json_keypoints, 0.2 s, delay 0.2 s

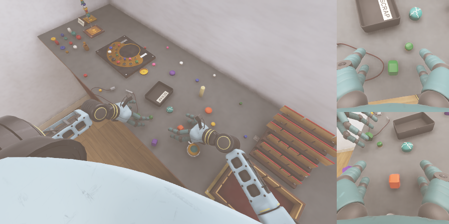R 406 83 42, 25 83 -50, 90 -39 -18, 98, tips 19 -57 131, 19 58 132, -19 59 131, -19 -58 132. L 395 292 38, 55 -32 -77, -51 -86 0, 98, tips 19 56 131, 19 -58 132, -19 -58 131, -19 57 131. Base. Head 22 60. Camera 114 26 675, 46 18 -87, 37 -93 0
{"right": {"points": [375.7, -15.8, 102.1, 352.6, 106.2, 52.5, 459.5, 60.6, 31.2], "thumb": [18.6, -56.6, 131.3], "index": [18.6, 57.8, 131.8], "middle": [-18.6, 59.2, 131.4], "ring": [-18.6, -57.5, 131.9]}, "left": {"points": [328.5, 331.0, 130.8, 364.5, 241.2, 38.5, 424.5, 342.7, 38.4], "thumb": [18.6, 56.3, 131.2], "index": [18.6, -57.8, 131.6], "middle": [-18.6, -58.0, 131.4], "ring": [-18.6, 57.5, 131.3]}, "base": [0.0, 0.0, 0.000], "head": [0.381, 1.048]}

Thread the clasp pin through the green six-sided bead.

{"right": {"points": [373.3, -40.5, 158.9, 373.2, 70.9, 97.0, 445.8, 28.6, 80.2], "thumb": [18.6, -37.8, 121.6], "index": [18.6, 40.6, 125.9], "middle": [-18.6, 42.5, 128.0], "ring": [-18.6, -41.4, 126.0]}, "left": {"points": [353.2, 338.6, 173.1, 398.0, 263.4, 80.6, 423.4, 343.8, 67.0], "thumb": [18.6, 36.8, 120.0], "index": [18.6, -41.7, 126.0], "middle": [-18.6, -41.0, 124.8], "ring": [-18.6, 40.1, 123.8]}}
